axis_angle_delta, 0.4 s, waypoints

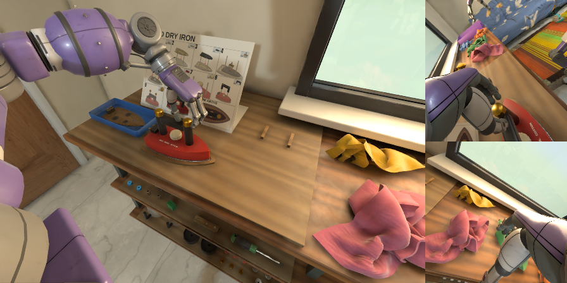R 462 -202 218, 0 0 -100, 100 0 0, 96, tips 15 -12 123, 21 106 124, 4 106 125, -13 107 122. L 447 382 145, 0 0 -100, -23 97 0, 38, tips 16 -19 124, 24 -73 125, 7 -72 126, -10 -40 66. Base. Head 41 43. Camera 175 54 457, 55 48 -68, 65 -76 0

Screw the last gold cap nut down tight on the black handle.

right position: 0.0 0.0 0.0
left position: -0.2 0.0 1.2; rotation: 0.00 0.02 1.00 4.8; gripper: 4.3; thumb: -0.1 0.4 0.0; index: 0.0 -0.6 0.0; middle: 0.0 -0.7 0.0; ring: 0.0 0.0 0.0
base: 0.0 0.0 0.0
head: -0.1 0.0
